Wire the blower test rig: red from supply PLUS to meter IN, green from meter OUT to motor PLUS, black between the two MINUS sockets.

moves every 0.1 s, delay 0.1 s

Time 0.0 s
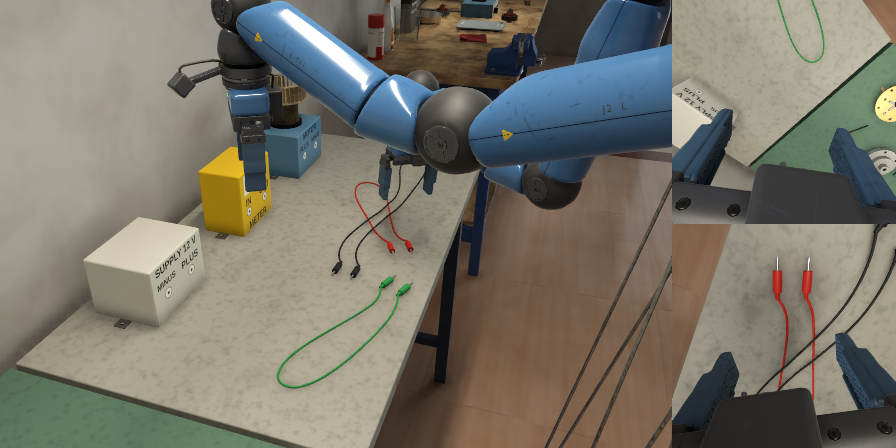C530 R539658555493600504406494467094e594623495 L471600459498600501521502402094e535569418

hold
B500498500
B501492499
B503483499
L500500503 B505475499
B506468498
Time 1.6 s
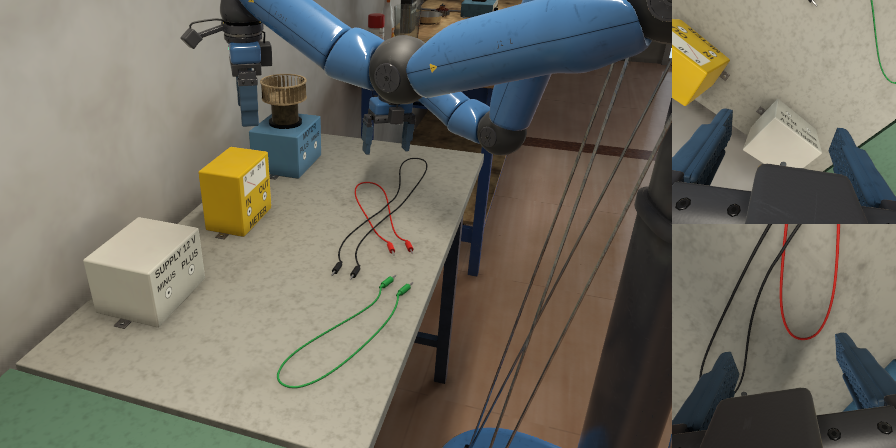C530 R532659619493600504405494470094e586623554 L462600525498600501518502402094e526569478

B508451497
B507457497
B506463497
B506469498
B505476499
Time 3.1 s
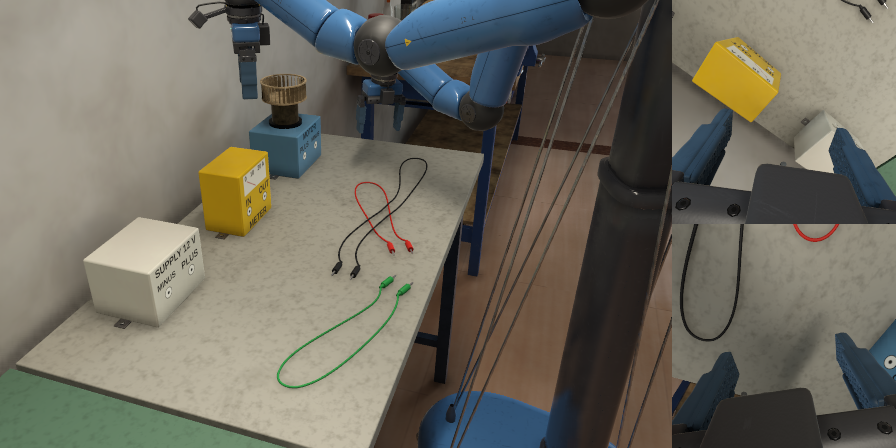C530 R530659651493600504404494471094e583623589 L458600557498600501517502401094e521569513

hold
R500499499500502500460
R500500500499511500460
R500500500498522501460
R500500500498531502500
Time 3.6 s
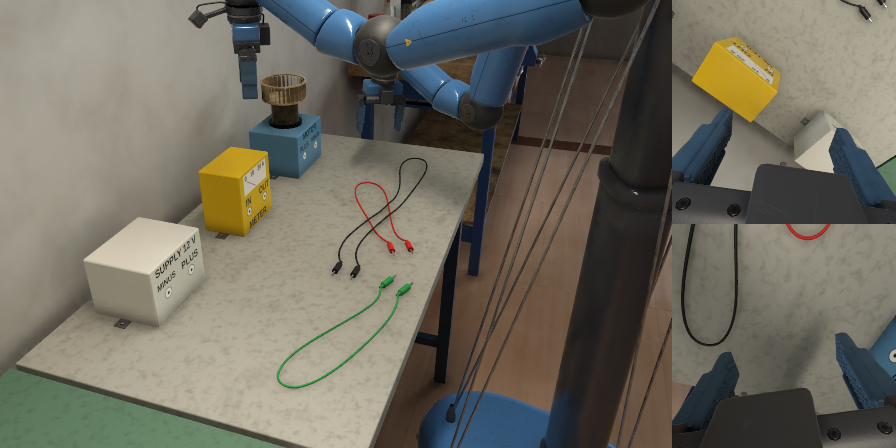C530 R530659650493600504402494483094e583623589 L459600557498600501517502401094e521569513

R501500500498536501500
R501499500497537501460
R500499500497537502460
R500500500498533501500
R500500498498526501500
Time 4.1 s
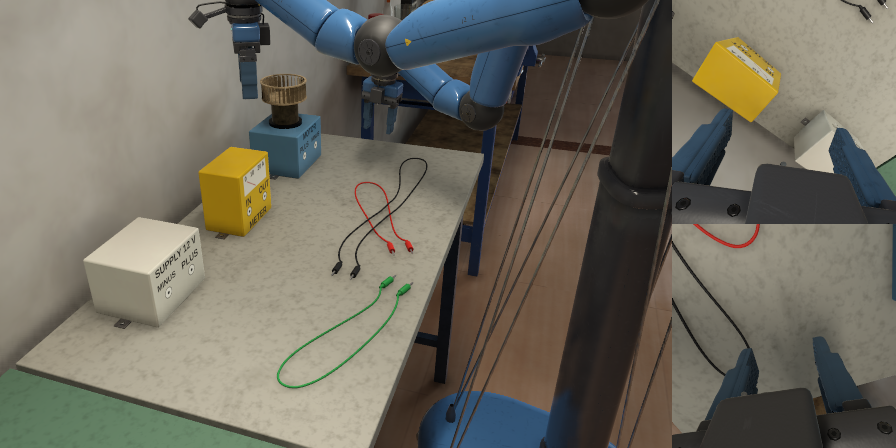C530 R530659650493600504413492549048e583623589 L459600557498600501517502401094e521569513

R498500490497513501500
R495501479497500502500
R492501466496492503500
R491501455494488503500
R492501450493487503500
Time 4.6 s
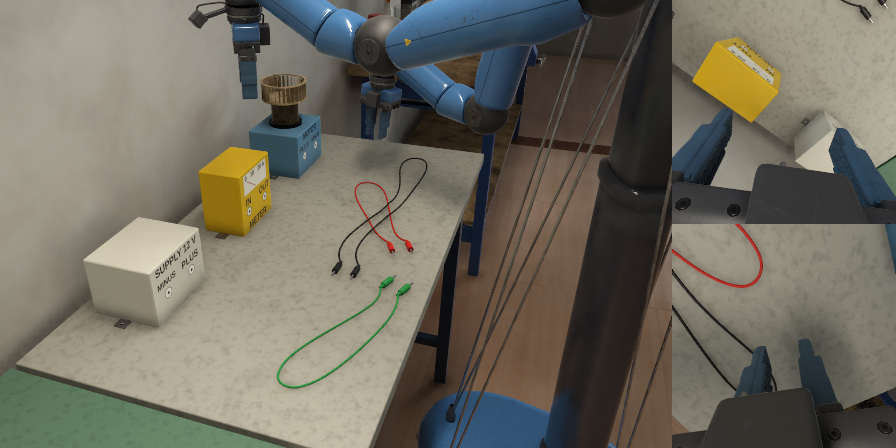C530 R528659639490599498418493557029e585624585 L459600557498600501517502401094e521569513

R493502449492487503500
R494503448492486502500
R495503449492486502500
R497503449492487502500
R499503448492487501500
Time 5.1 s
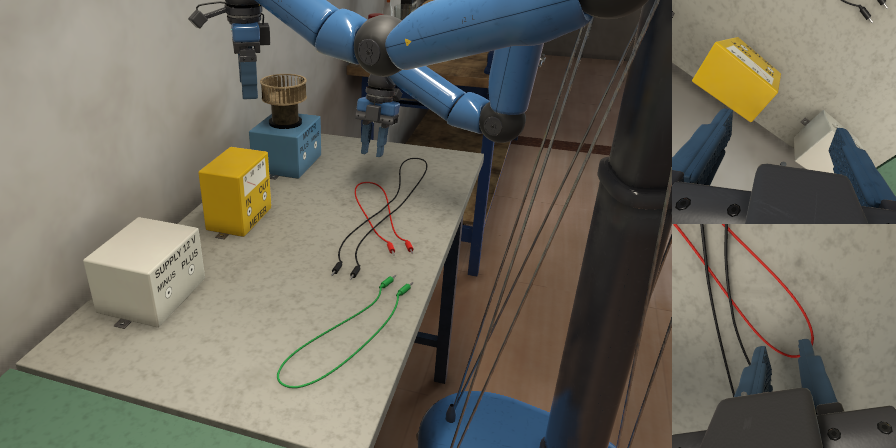C530 R524661611488598481407495536029e592625576 L459600557498600501517502401094e521569513

R501503448492487501500
R502504448492488501500
R504504448492488500500
R505503449492487500500
R506504449493487500500
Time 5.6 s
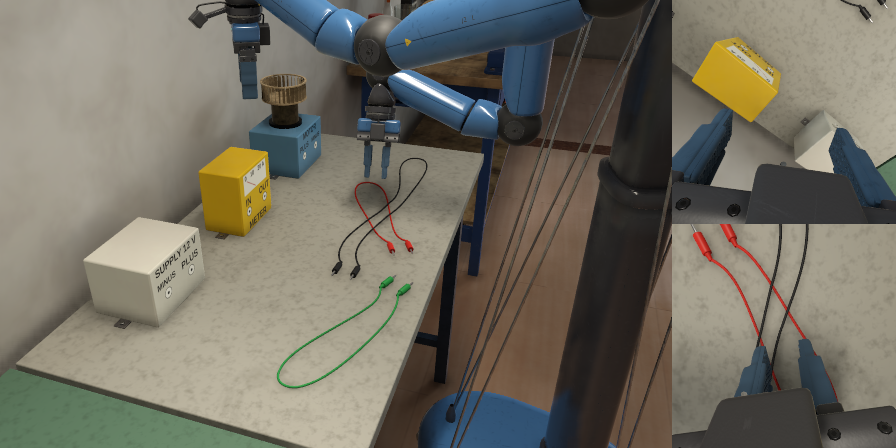C530 R525663582494594466401498513029e599625571 L459600557498600501517502401094e521569513

R507504449493488499500
R508504450492489499500
R508504453493489499500
R507503462495491499500
R505502474496494499500
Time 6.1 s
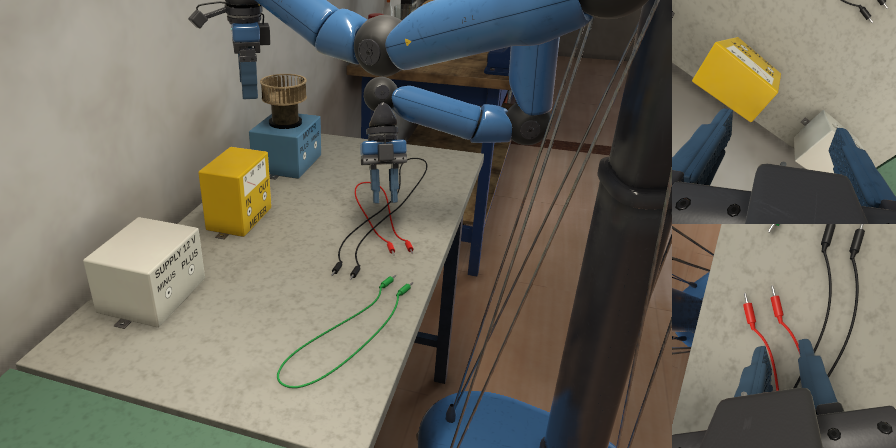C530 R528665555504589455400500491029e604625572 L459600557498600501517502401094e521569513

R503501487497497500500
hold
R500500500
hold
R500501499500500500493
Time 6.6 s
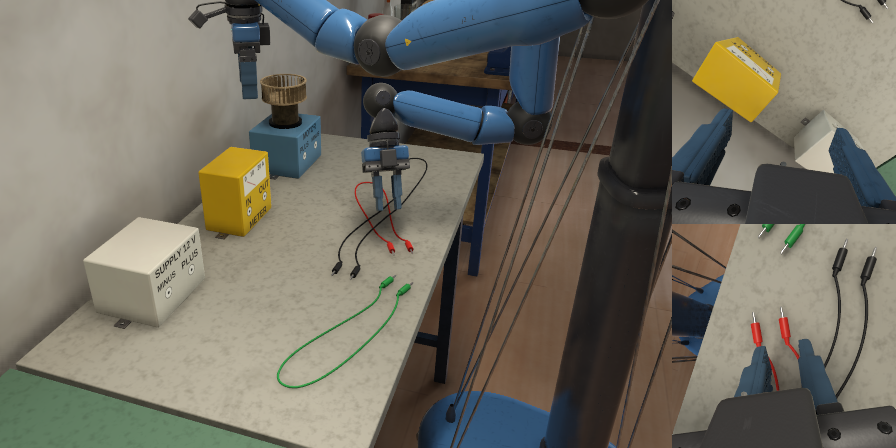C530 R530665550506587452401500487029e605625572 L459600557498600501517502401094e521569513

R500508496
R501517492
R502527486
R503533483
R502531487
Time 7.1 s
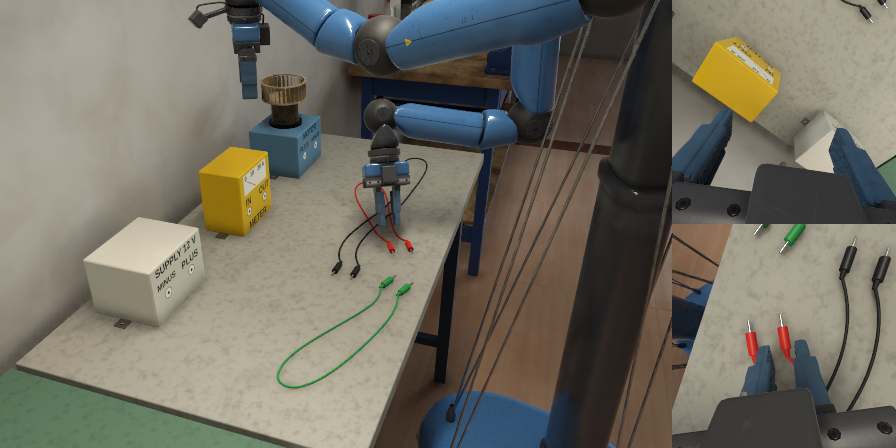C530 R530675545507588452401500487022e606624573 L459600557498600501517502401094e521569513

R501524493
R501516497
R501510499
R500505500
hold
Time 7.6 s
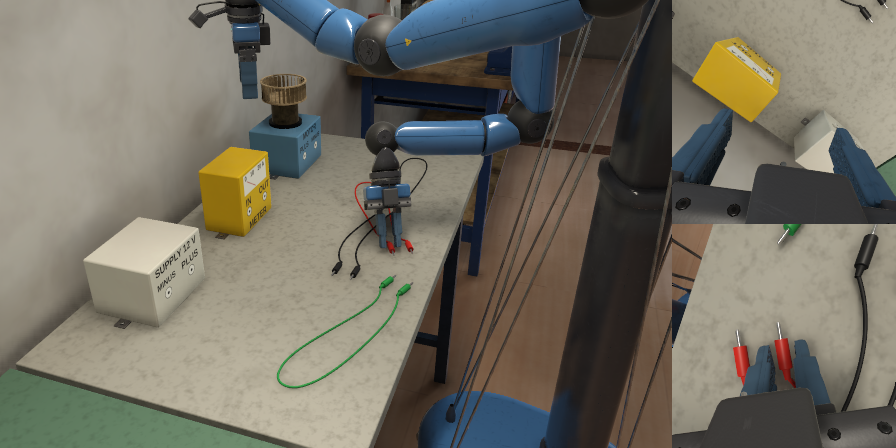C530 R530684543506587452401500487022e606624573 L459600557498600501517502401094e521568513

hold
hold
R500502501500500500497
R500500502500500500478
hold
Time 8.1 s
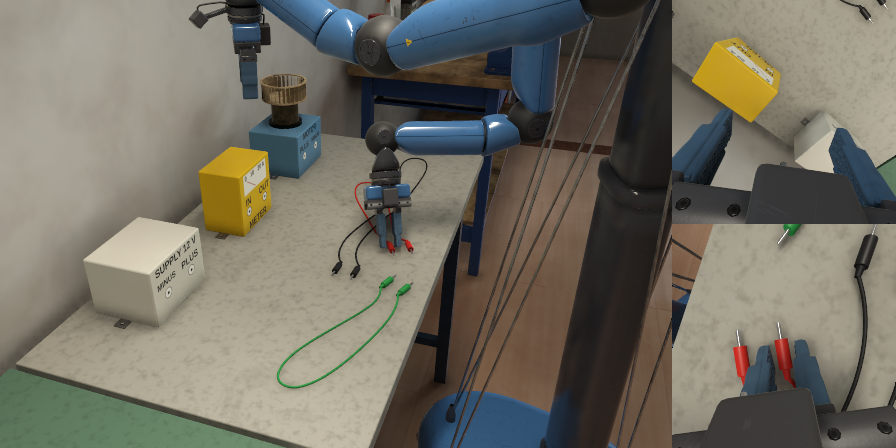C530 R530684543506587452401500487021e606624573 L459600557498600501517502401094e521569513

hold
hold
R501498500
R501493500
R500487500
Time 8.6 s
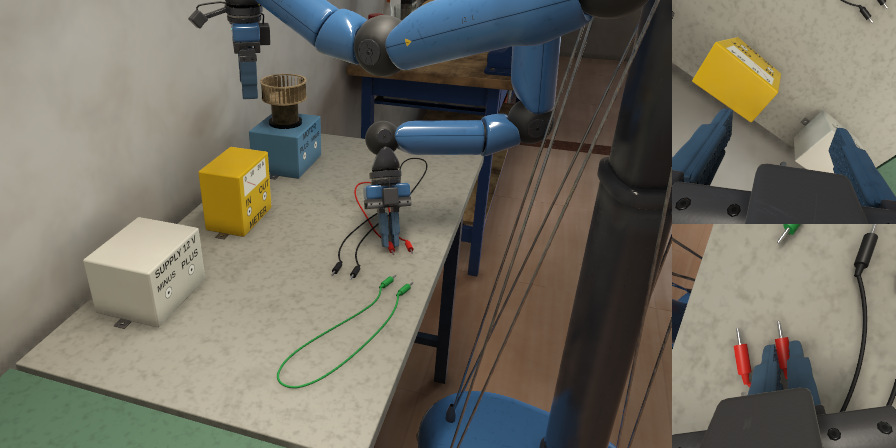C530 R531684543506587452401500487012e606624573 L459600557498600501517502401094e521569513

R500480500
R500475500
R500478500
R500484500
R500492500
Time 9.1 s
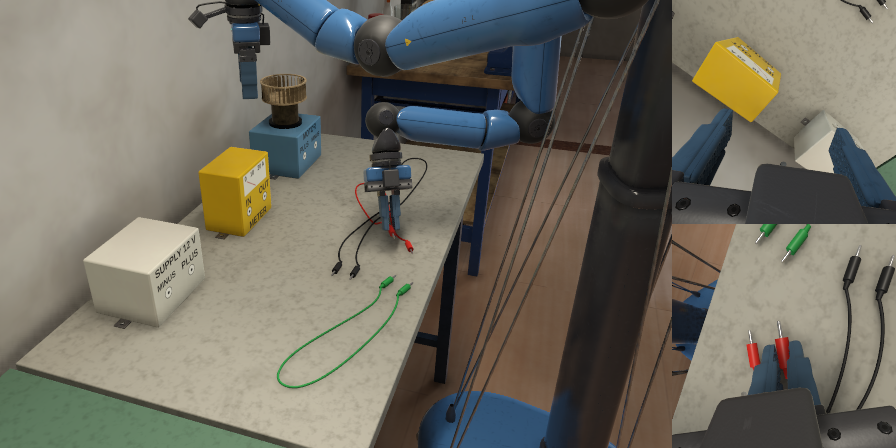C530 R530673543506587452401500487012e607624573 L459600557498600501517502401094e521569513

hold
hold
R496498500500504500500
R492495500500508500500
R488493501500513500500
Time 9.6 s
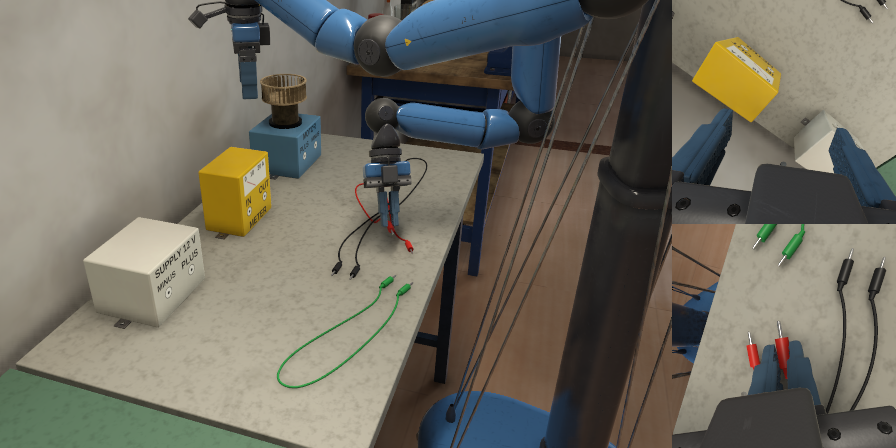C530 R529671543504587452400500492012e607624573 L459600557498600501517502401094e521569513

R484492502500516500500
R482491502500518500500
R482491502500518500500
R482492502500518501500
R482492503500518501500
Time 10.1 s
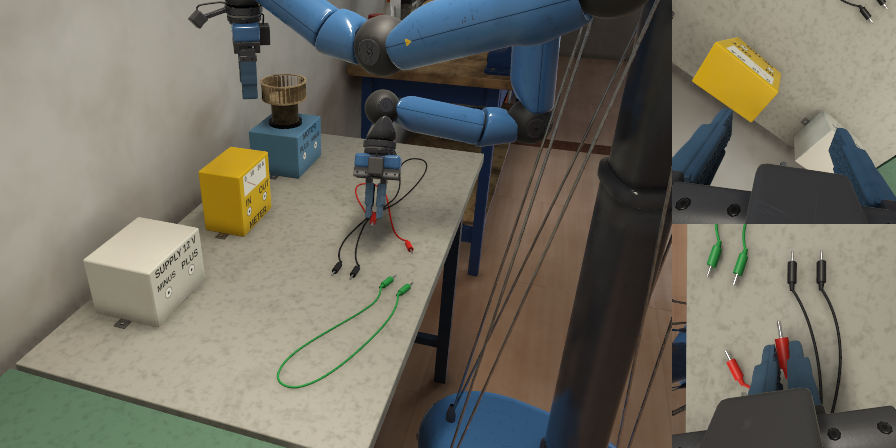C530 R520667544489587453403500523012e606624573 L459600557498600501517502401094e521569513

R483493503500519500500
R483493503500519500500
R482494503500518500500
R482494503500518500500
R482495503500518500500
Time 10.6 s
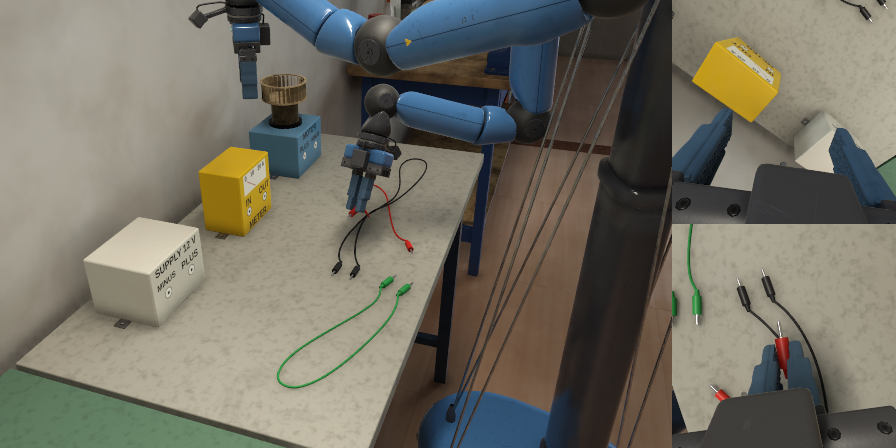C530 R510663546473587460417500556012e605625573 L459600557498600501517502401094e521569513

R483496503500518501500
R483497504500518501500
R483497504500518500500
R483498504500518500500
R483499504500519500500
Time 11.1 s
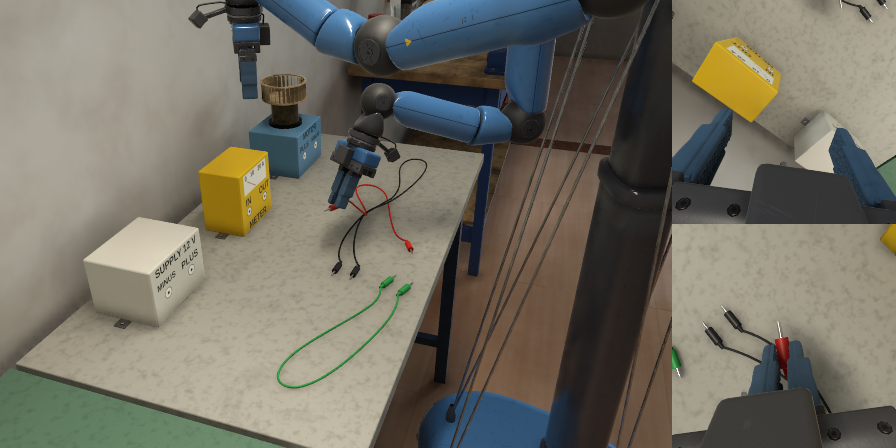C530 R500661548461587471441500581012e602625574 L459600557498600501517502401094e521569513

R484500504500519500500
R484501504500518500500
R483502504500518501500
R484504504500518500500
R484505504500518500500
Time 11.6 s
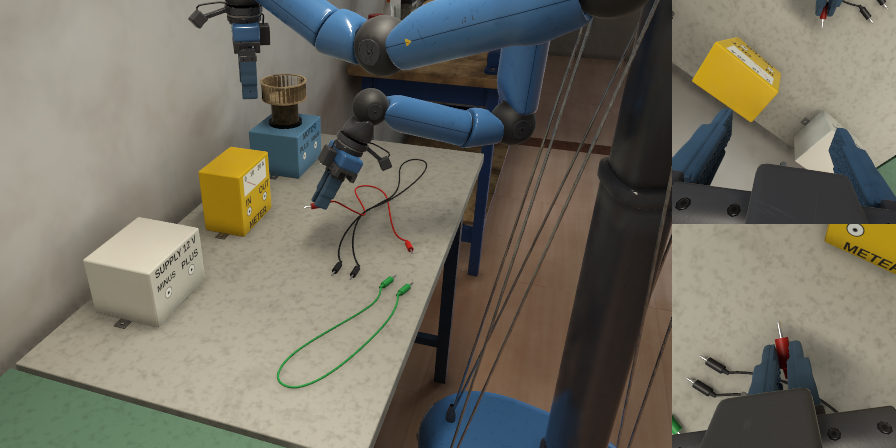C530 R491662551453587487474500596012e597625573 L459600557498600501517502401094e521569513

R484506504500518500500
R484506505500518500500
R485506505500519500500
R485506504500519500500
R484507504500518500500
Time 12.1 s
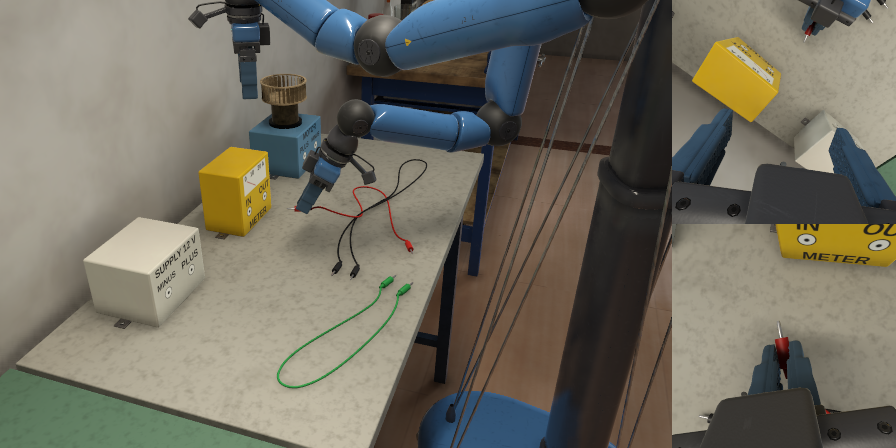C530 R482666553451587504509500600012e588625571 L459600557498600501517502401094e521569513

R480509506500517500500
R475511508500515500500
R474511509500509500500
R478509508
R488505505500501501500
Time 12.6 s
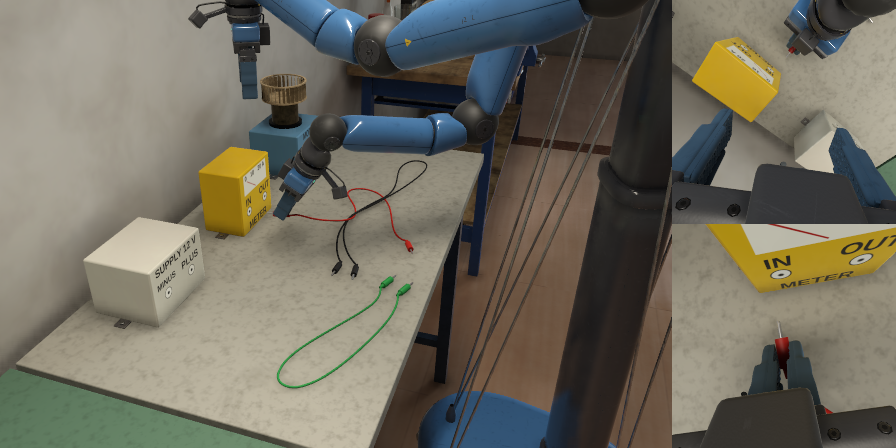C530 R469671557454587516534500594012e575622568 L458600557498600501517502401094e521569513

hold
hold
hold
hold
hold
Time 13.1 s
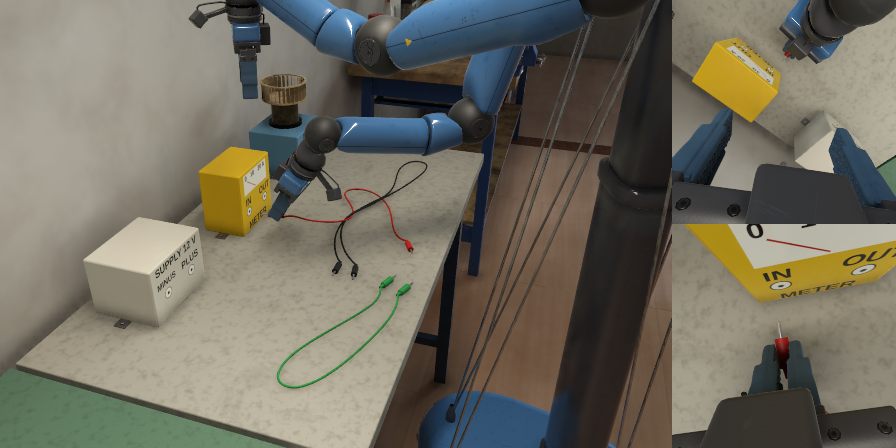C530 R468672558453587517534500594012e573622567 L459600557498600501517502401094e521569513

R493502504
R487503509
R485502510
R487502509
R489500506
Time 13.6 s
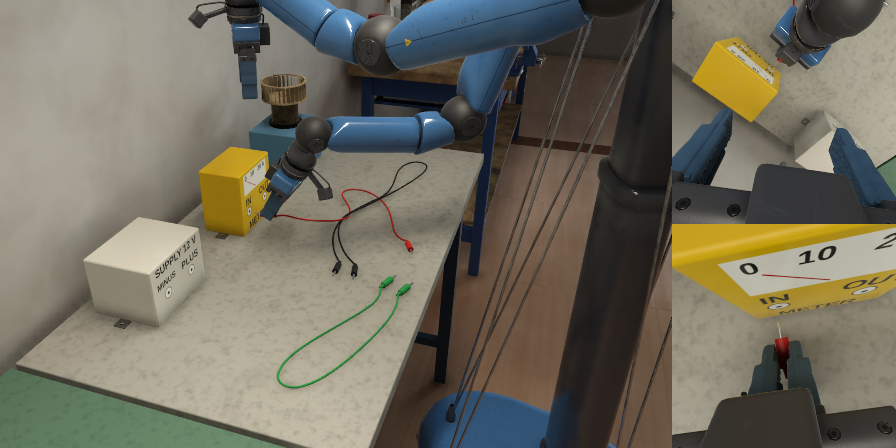C530 R462673562454587517534500594012e569621567 L458600557498600501517502401094e521569513

R491499503
R491499503
R489498504
R488498504501500502500
R487497504501500503500
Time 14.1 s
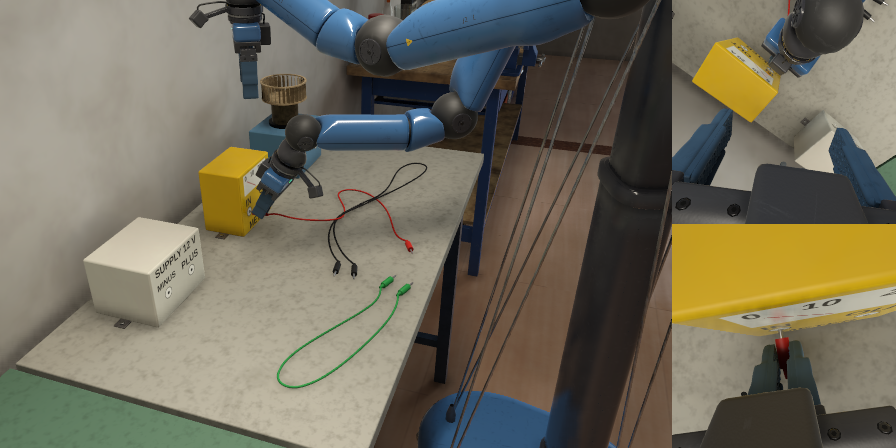C530 R458673564454587516534500594012e564619568 L459600557498600501517502401094e521569513

R486497504501500504500
R483496505502500505500
R484496505
R487497504501500504500
hold
hold
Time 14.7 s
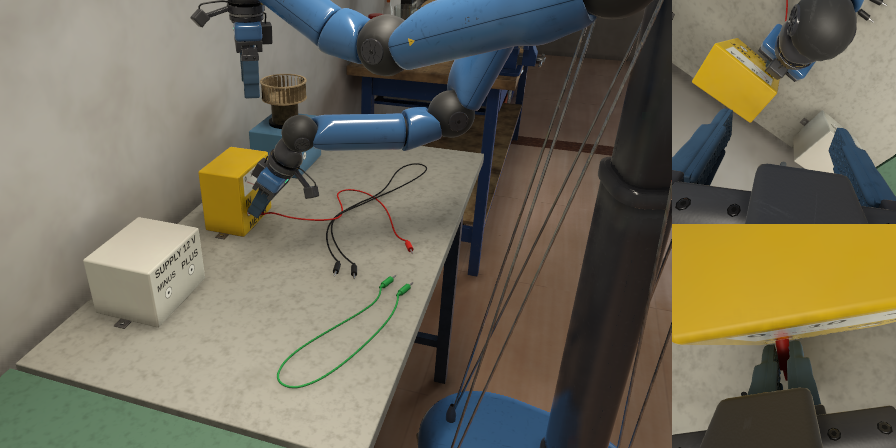C530 R456673565453586518534499594012e561618567 L460600557498600501517502401094e522569513

R491498502500500503500
R494499501500500501500
R498499500500500500500
R501500499499500500500
R501500499499500500500
hold
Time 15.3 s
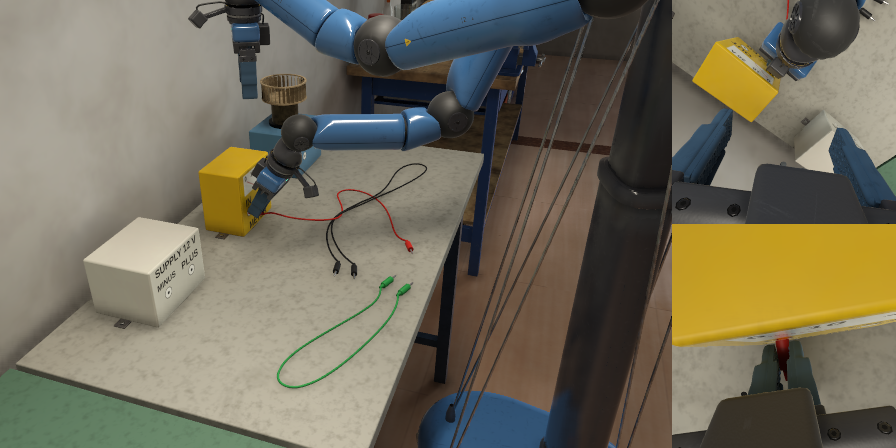C530 R456673565454587517534500594012e562618567 L458600557498600501517502401094e521569513

hold
R501500499500500499516
hold
hold
hold
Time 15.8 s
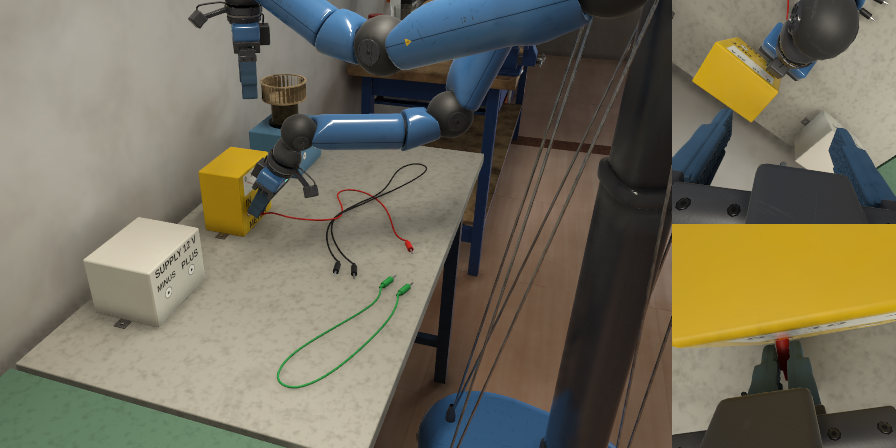C530 R456673564454587517534500594019e562618567 L458600557498600501517502401094e521569513

hold
hold
R504495499
R511487497
R521480493500497500500
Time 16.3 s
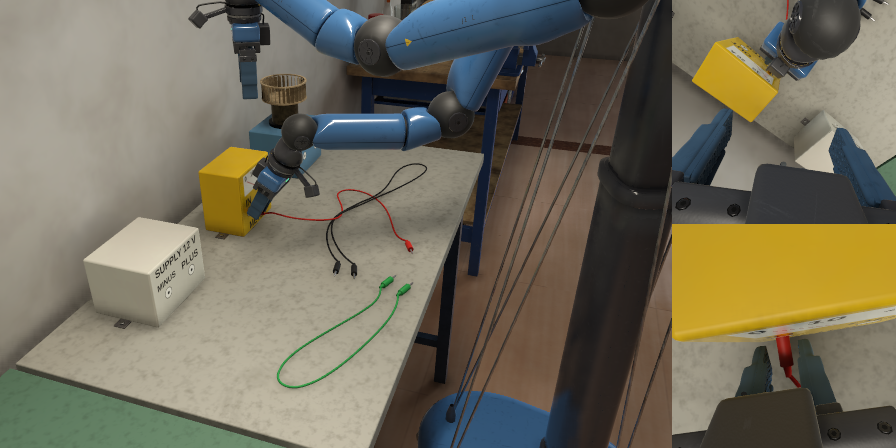C530 R457672564454587517534500594028e562618567 L459600557498600501517502401094e521569513

R531474490500492501500
R533478491500488500500
R529488494500484500500
R524497496500482500500
R522500497500481500500
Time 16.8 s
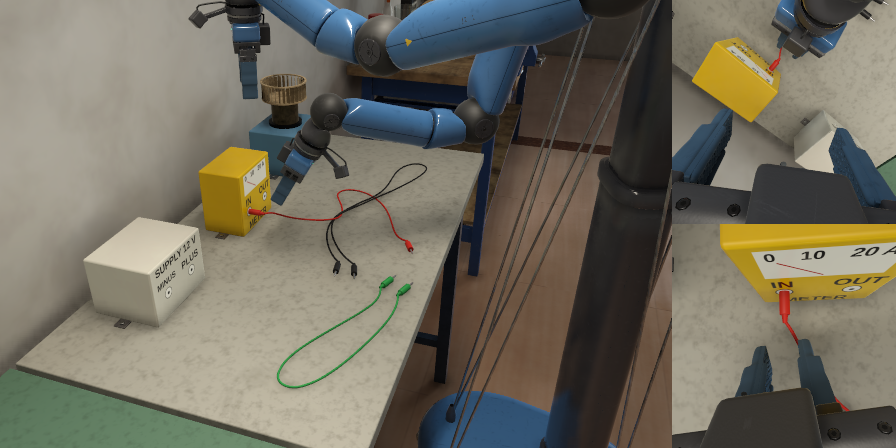C530 R471662560451587508517500598028e577623570 L459600557498600501517502401094e521568513

R521500497500481500500
R522499496500481500500
R523499496500481500500
R524500496500482500500
R524500496500482500500
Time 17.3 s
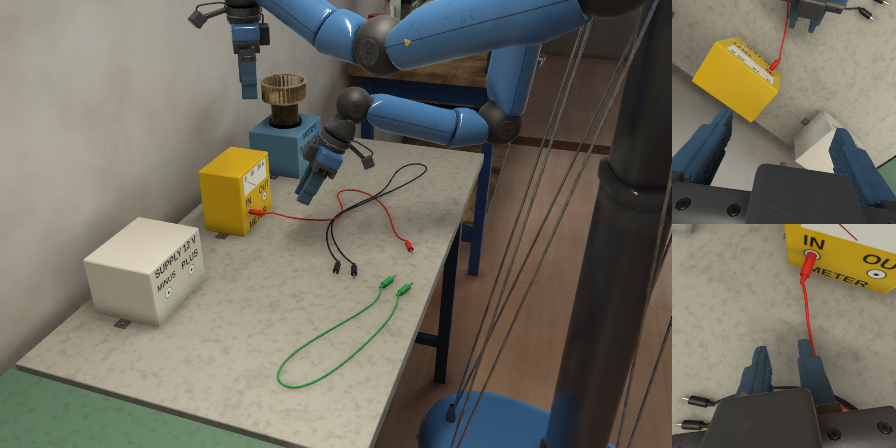C530 R484662558451587490481500598028e590625572 L458600557498600501517502401094e521569513

R523500496500481500500
R522501496500481500500
R523501496500481500500
R524501497500481500500
R524502497499481500500
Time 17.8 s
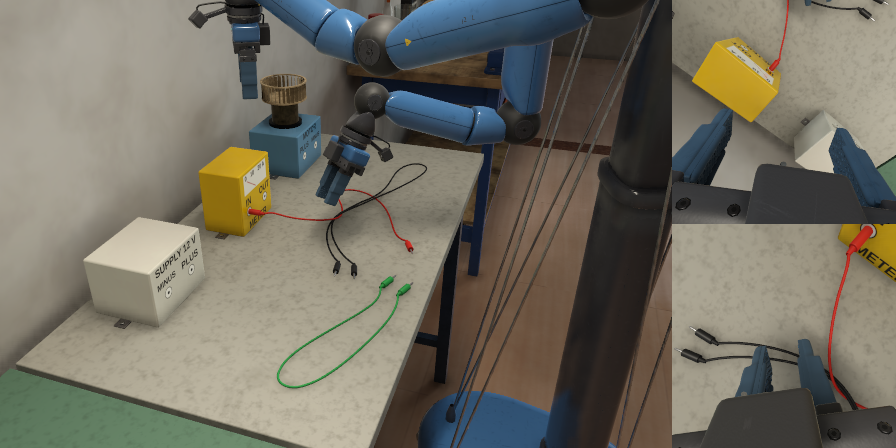C530 R497662555458587474447500585028e600625573 L459600557498600501517502401094e521569513

R524502496499482500500
R524502497500482500500
R524502497500481500500
R524502497500481500500
R525503497500481500500
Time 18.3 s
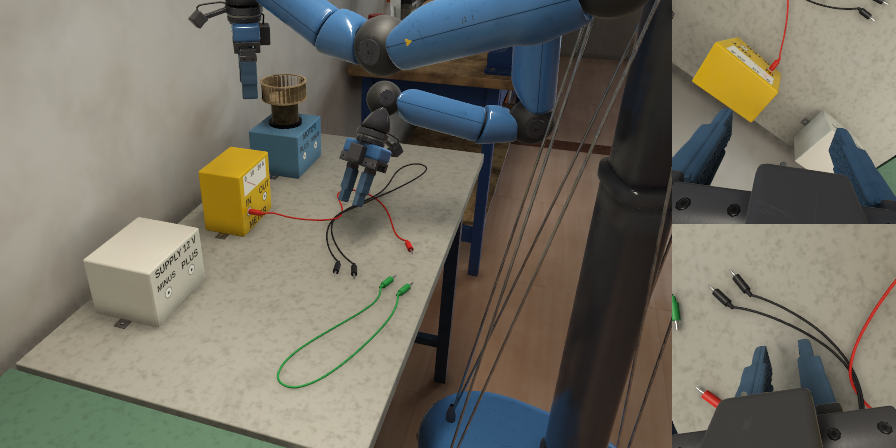C530 R510663554469586460421500561028e607624572 L459600557498600501517502401094e521569513

R525503498500481500500
R524503497500481500500
R525504497500482500500
R525504498500482500500
R525503498499481500500
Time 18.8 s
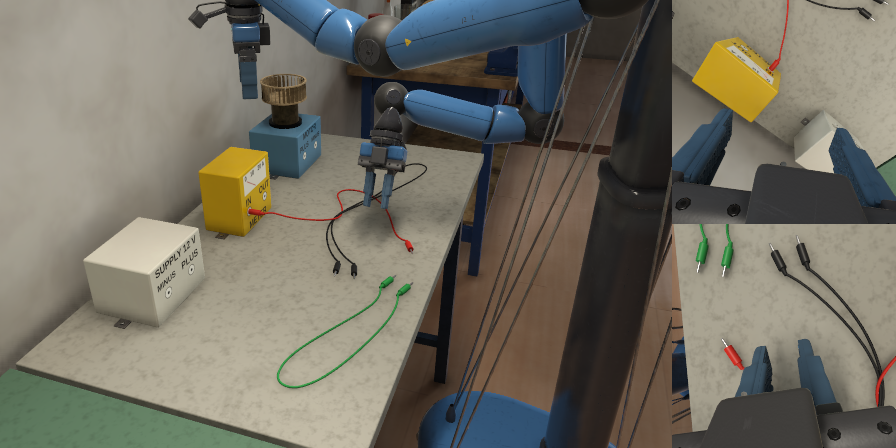C530 R524665552485586451404500529028e611624571 L459600557498600501517502401094e521569513

R525503498499481500500
R524504499500481499500
R521503499500484499500
R517502499500488500500
R511502499500492500500
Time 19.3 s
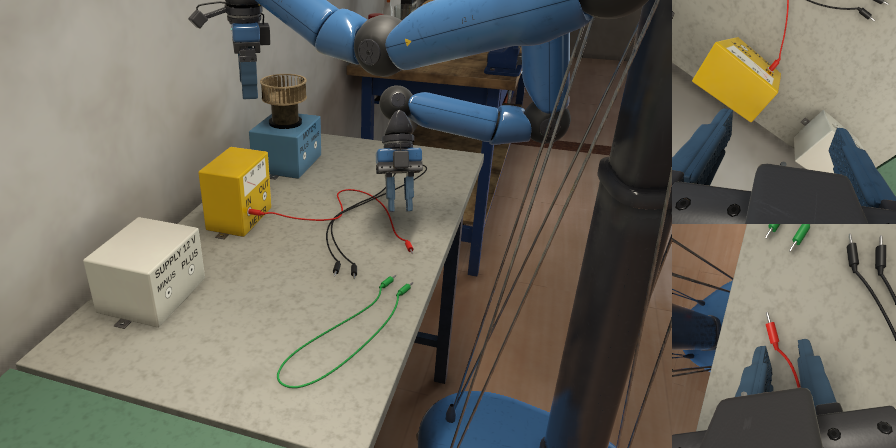C530 R537667551503586449400500494028e614623571 L459600557498600501517502401094e521569513

R504501500
hold
hold
hold
R501508495500500500492
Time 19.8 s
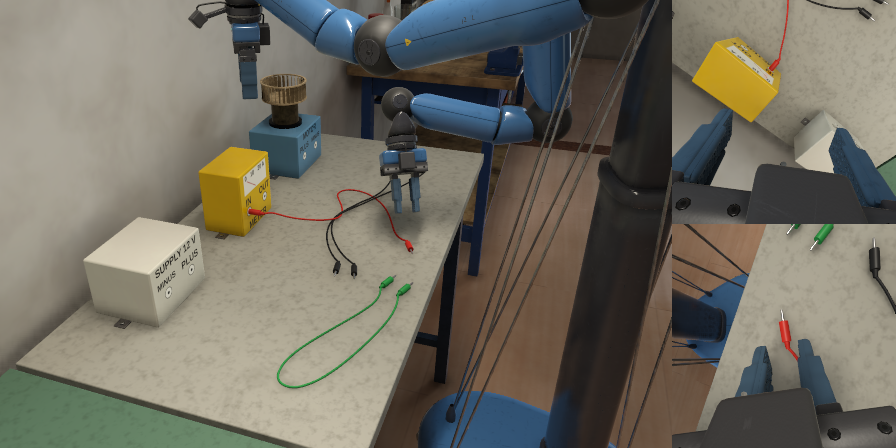C530 R540667551507586449401500487028e615623571 L459600557498600501517502401094e521569513

R502518490
R503527487
R502532486
R501527490
R501518496
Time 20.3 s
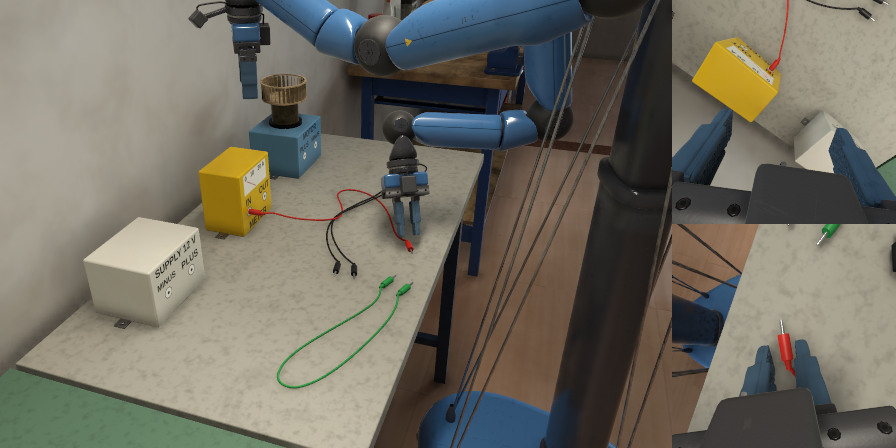C530 R541680545507586449401501487020e616623572 L459600557498600501517502401094e521569513

R500509499
hold
hold
R501500500500500500480
hold
hold
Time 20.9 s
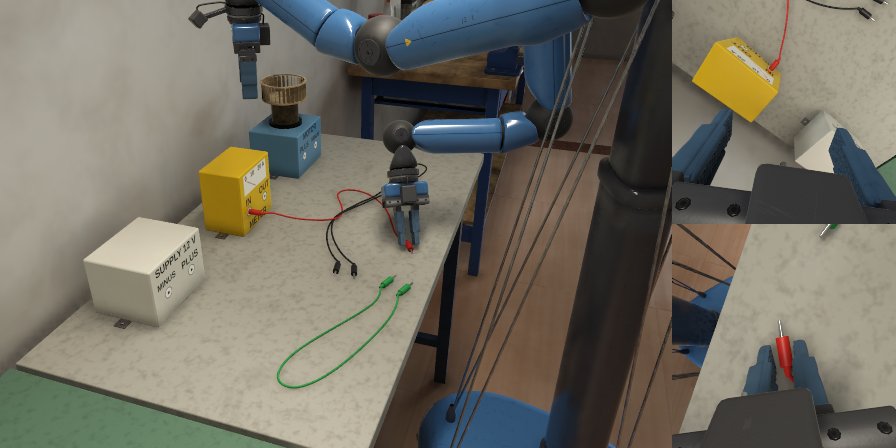C530 R541684544507586449401500487019e616623573 L459600557498600501517502401094e521569513

hold
R500498500
R500491500
R500482500
R500472500
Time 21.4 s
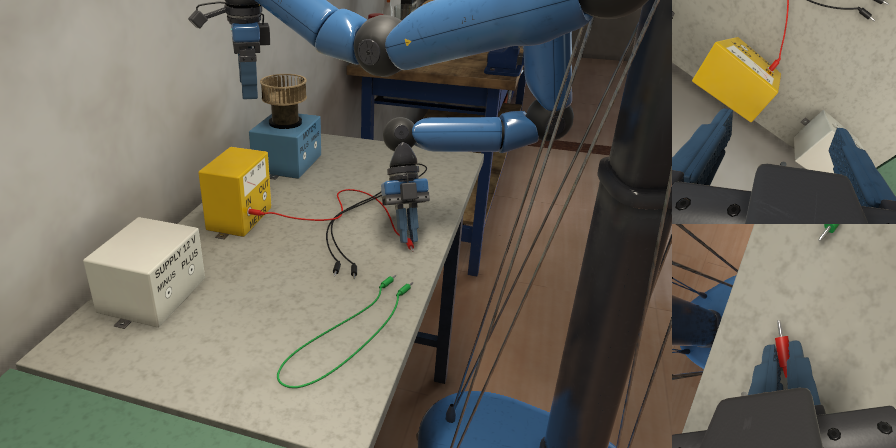C530 R541681544507586449401500487012e616623572 L459600557498600501517502401094e521569513

R500465499
R500469499500500500500
R500478500
R500489500
R500497500
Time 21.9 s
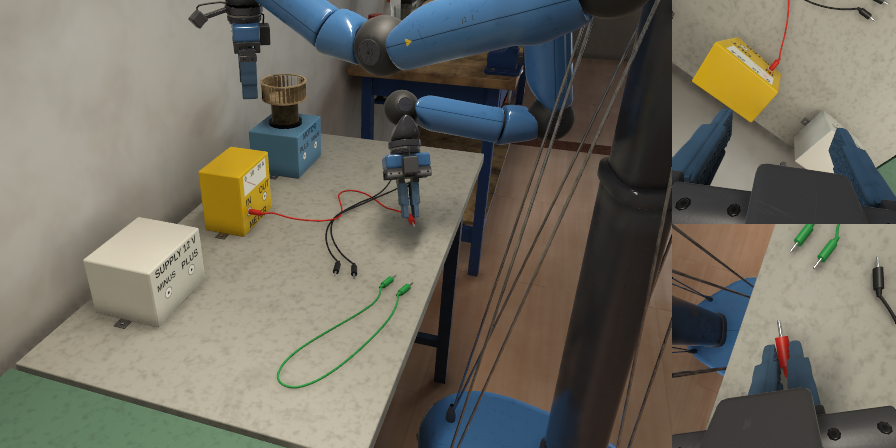C530 R541666544507586449401500487012e616623573 L459600557498600501517502401094e521569513

hold
hold
B502503498
B506514491
B512528483
B517541476
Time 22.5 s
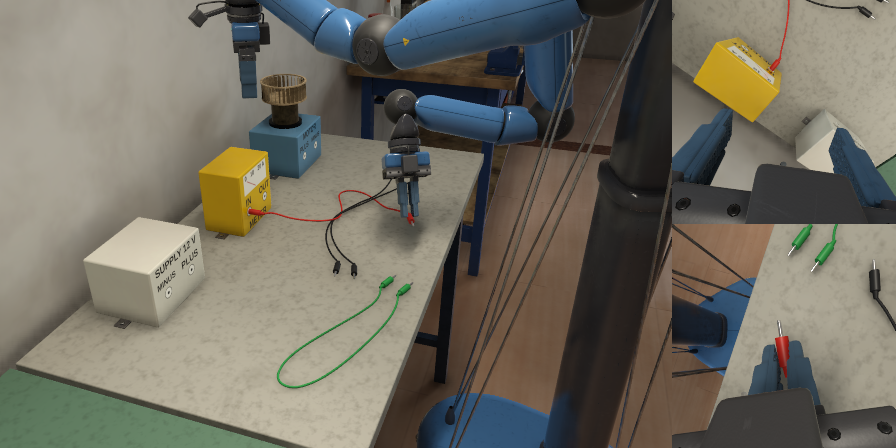C530 R540666543506585448401500489012e616623570 L458600558498600501515501401094e520569512

B520549472
B522551470
B521547471
B517539476
B511527483
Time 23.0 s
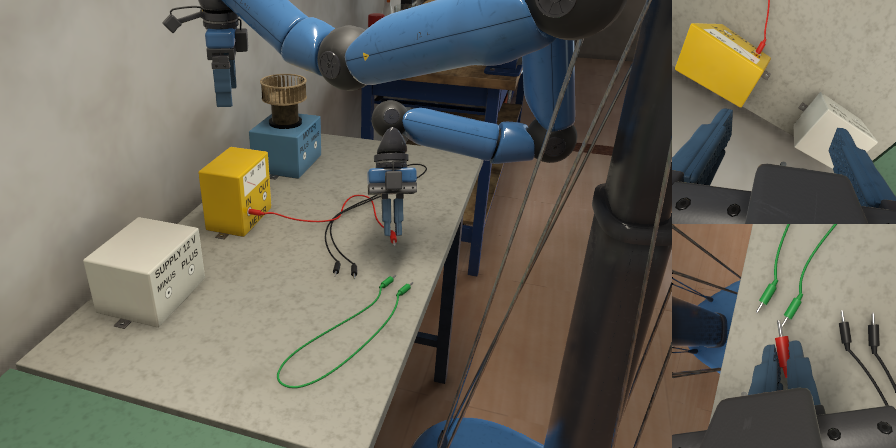C530 R528666523501586449400500500012e608623545 L448600546499600502504502400094e507569497

B505512491
hold
hold
hold
hold
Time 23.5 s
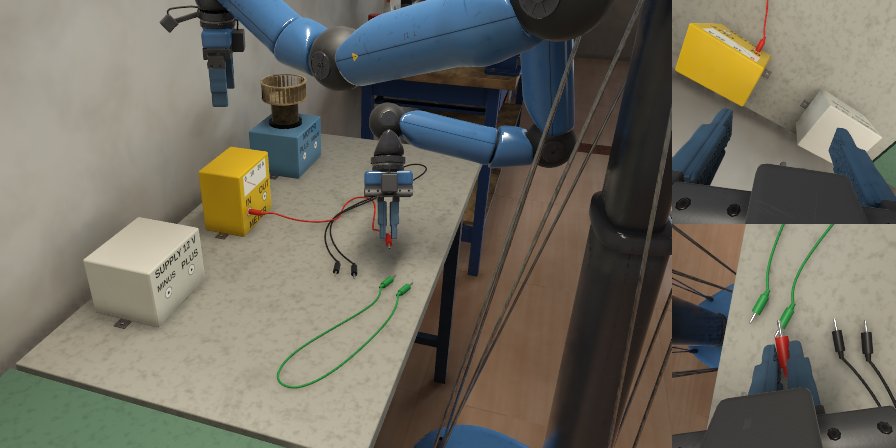C530 R527666522499586448400500502012e606623538 L448600547498600501502501400094e503569494

hold
hold
hold
hold
hold
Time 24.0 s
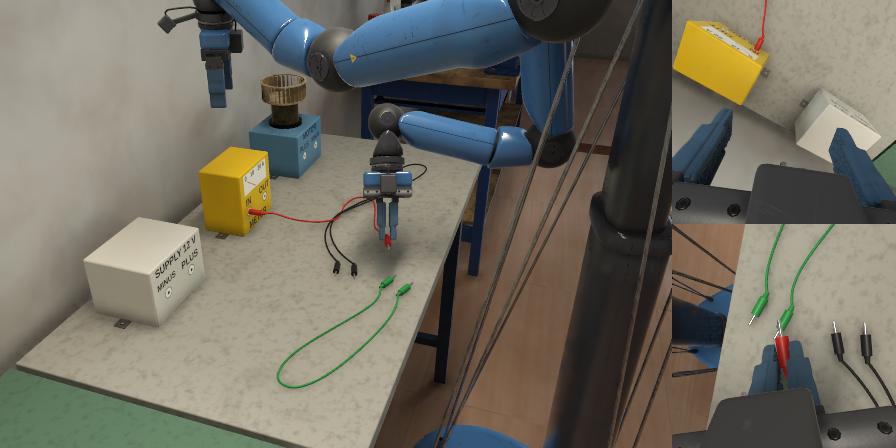C530 R527666521499586449400500502012e606623538 L447600546498600502502502400094e503569494

hold
hold
hold
R494497497500504500500
R488494495500508500500
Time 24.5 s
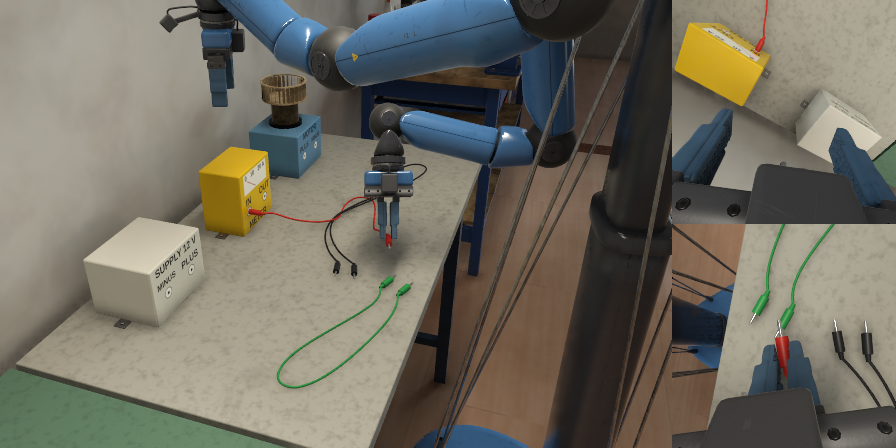C530 R527666521499586448400500503012e606623538 L448600546498600502502502400094e503569494

R482491494500513500500
R477489492500517500500
R475488491500518500500
R475489491499518500500
R474489491499518501500
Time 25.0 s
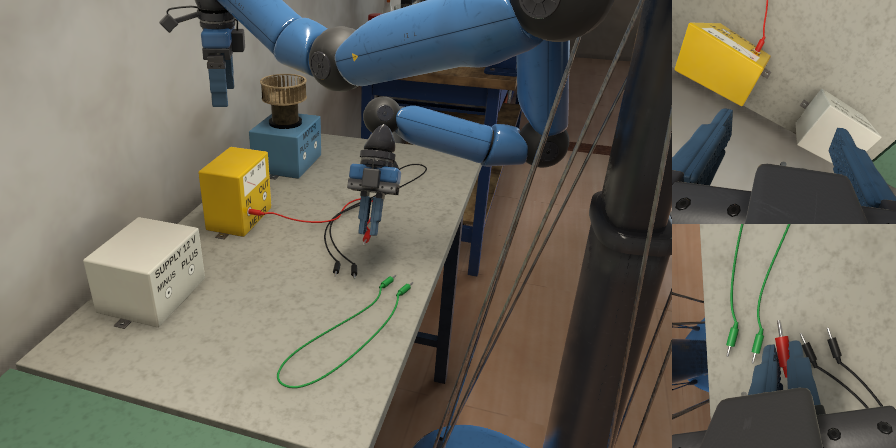C530 R515661517485586451405501531012e603623540 L448600547498600502502502400094e503569494

R474490491500518501500
R475491491500519500500
R475492492500519500500
R475493492500518500500
R475494492499518500500
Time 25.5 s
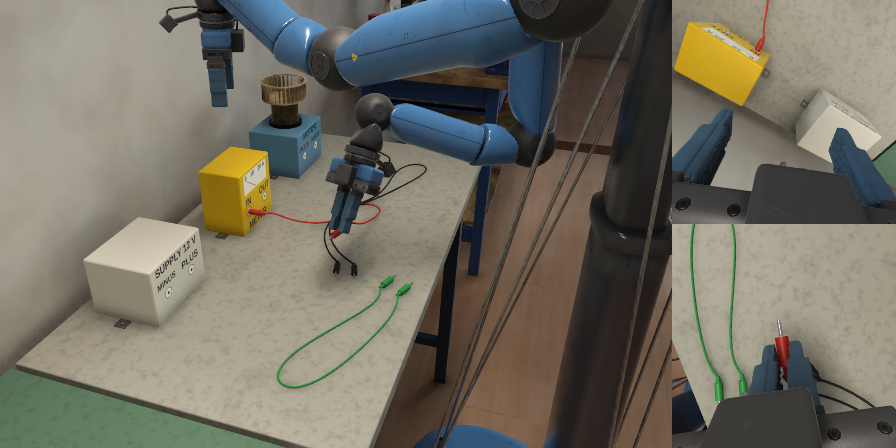C530 R501656513468586459422500562012e598624542 L448600546498600502502502400094e503569494

R476495492499518501500
R476496492500518501500
R476498492500519500500
R475499492500519500500
R476502493500518500500
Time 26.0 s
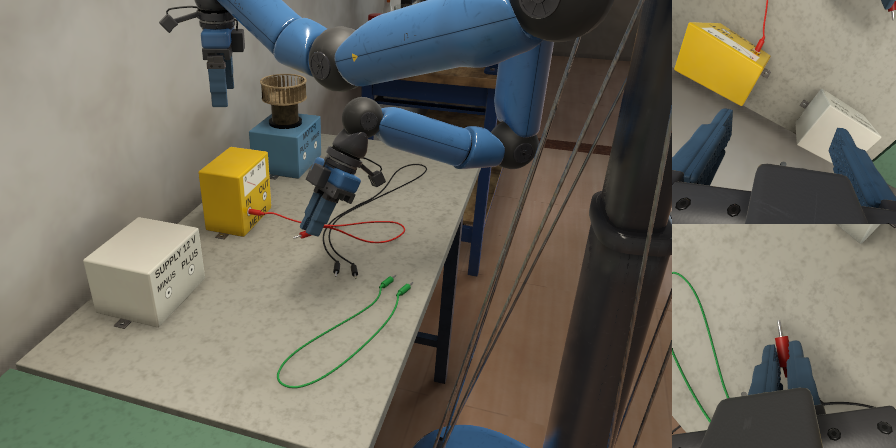C530 R487654508456585473448500586012e589625542 L448600546498600502502502400094e503569494

R476503493500518500500
R476505493500518500500
R476507493500518500500
R477509493500519501500
R477510493500519501500
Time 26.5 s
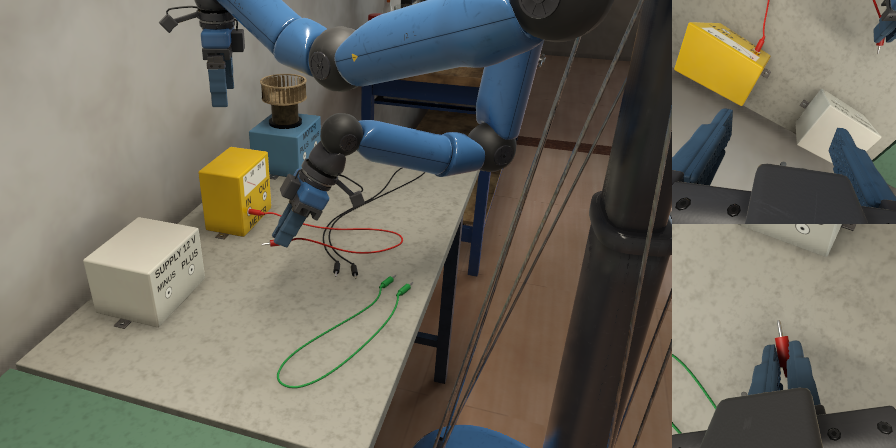C530 R473657505449585490481500598012e577625539 L448600546498600502502502400094e503569494

R477512492500518500500
R477512492500518500500
R477512493500518500500
R477513493499518500500
R473515496500517500500
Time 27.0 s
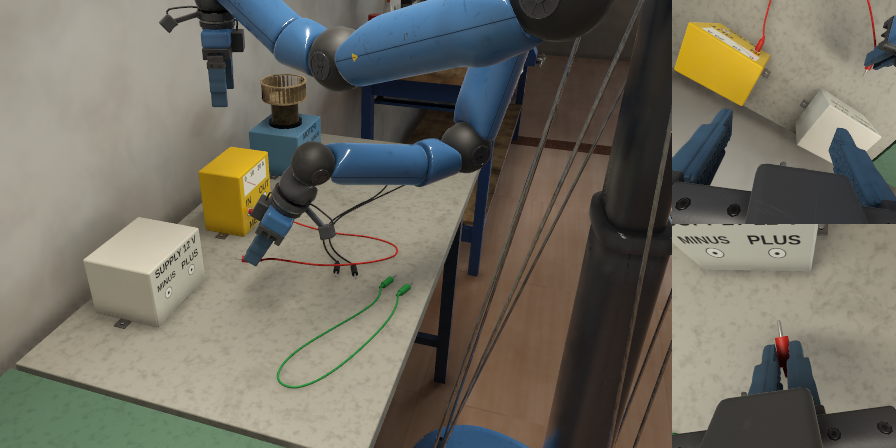C530 R460665501449585509517500599012e563622531 L448600546498600502502502400094e503569494

R469516499500515500500
R471513503500509500500
R478510506500503500500
R488506505
hold
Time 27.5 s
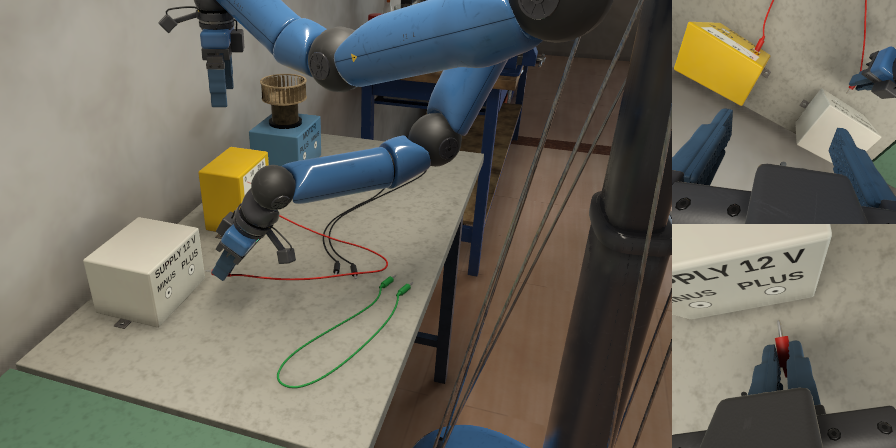C530 R445672502451585518534500594012e547614524 L447600546498600502502502400094e503569494

hold
hold
hold
hold
R500500499
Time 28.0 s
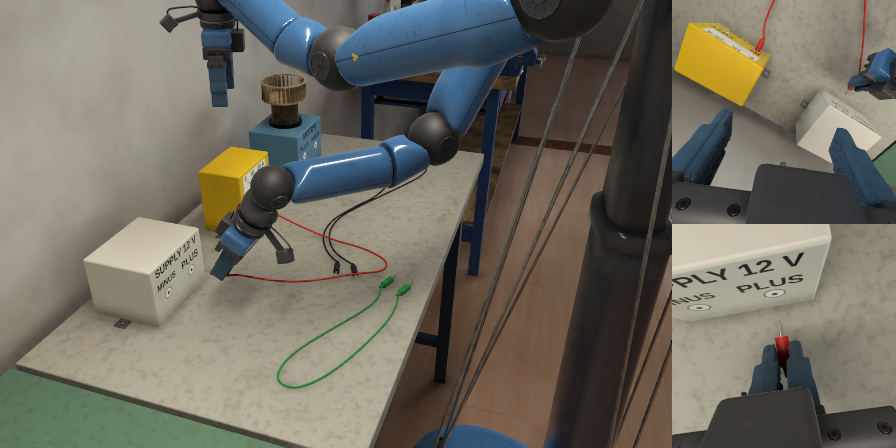C530 R445672502451585518534500594012e547614524 L448600546498600502502502400094e503569494

R500499498
R500499499
hold
hold
hold
